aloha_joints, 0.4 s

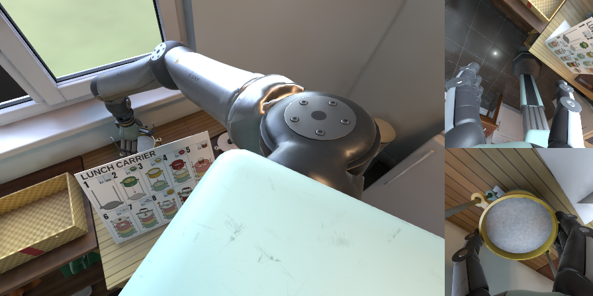R joints 80 27 -118 46 -59 15 11, 646 -347 888, 0 0 -100, -25 97 0, 126, tips 0 -73 145, 23 68 146, 0 71 147, -23 67 147. L joints 149 32 -124 115 -72 44 -105, 452 177 1317, 0 0 -100, 0 -100 0, 126, tips 0 76 145, 23 -74 147, 0 -74 147, -23 -74 147. Torso joints 880. Base. Head -60 54. Camera 93 -64 1597, 29 -51 -81, -87 -50 0
[2.594, 0.564, -2.162, 2.007, -1.255, 0.762, -1.834, 1.00, 0.000, 0.076, 0.145, 0.023, -0.074, 0.147, 0.000, -0.074, 0.147, -0.023, -0.074, 0.147, 1.404, 0.475, -2.065, 0.808, -1.035, 0.258, 0.192, 1.00, 0.000, -0.073, 0.145, 0.023, 0.068, 0.146, 0.000, 0.071, 0.147, -0.023, 0.067, 0.147, 0.880, 0.000, 0.000, 0.000, -1.046, 0.944]

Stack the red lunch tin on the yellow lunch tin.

[2.594, 0.564, -2.162, 2.007, -1.255, 0.762, -1.834, 1.00, 0.000, 0.076, 0.145, 0.023, -0.074, 0.147, 0.000, -0.074, 0.147, -0.023, -0.074, 0.147, 1.410, 0.482, -2.062, 0.822, -1.039, 0.252, 0.195, 1.00, 0.000, -0.077, 0.145, 0.023, 0.074, 0.146, 0.000, 0.074, 0.147, -0.023, 0.074, 0.147, 0.880, 0.000, 0.000, 0.000, -1.046, 0.944]
